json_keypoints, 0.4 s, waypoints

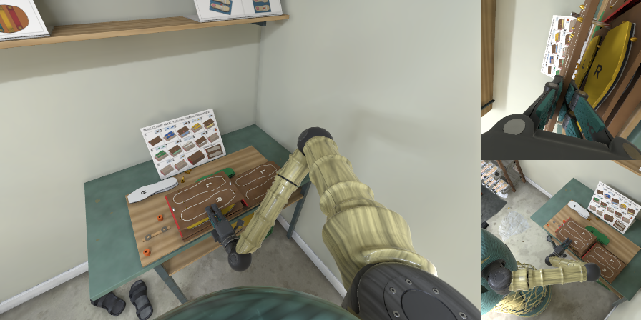R 613 -135 113, 99 10 2, 2 0 -100, 8. Base. Camera 125 -37 845, 67 -32 -67, -43 -90 0
{"arm": {"points": [494.0, -147.1, 110.1, 613.0, -134.7, 126.8, 613.7, -134.6, 99.1]}, "base": [0.0, 0.0, 0.000]}

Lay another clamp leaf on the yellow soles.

{"arm": {"points": [493.8, -145.5, 94.2, 612.9, -134.1, 107.8, 613.6, -134.1, 87.8]}, "base": [-0.2, 0.0, 0.000]}
